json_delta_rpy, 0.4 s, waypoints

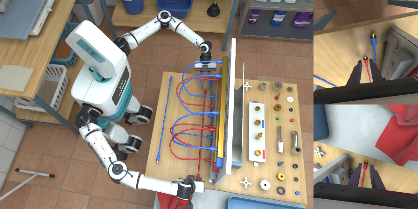R 649 -310 822, 19 37 -91, -95 -16 -26, 30. L 563 258 819, 20 -55 -81, 98 16 13, 28. Base. Camera 607 -512 2159, -20 38 -90, 95 31 -8

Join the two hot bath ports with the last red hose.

{"right": {"position": {"x": 4.6, "y": 11.3, "z": -20.1}}, "left": {"position": {"x": 4.7, "y": -13.1, "z": -18.3}, "rotation": {"roll": 0.0, "pitch": -0.1, "yaw": 0.0}}, "base": {"forward": -0.1, "left": -0.2, "turn_left": 0.0}}
